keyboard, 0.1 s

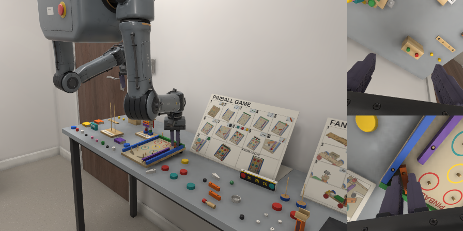R 23 482 1193, 5 100 5, -100 5 0, 13. L -225 284 1528, 11 97 20, -94 4 33, 94. Base. Camera 536, 1 28 96, 100 -3 0

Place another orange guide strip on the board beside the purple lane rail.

R> d5 r12 s13 q2
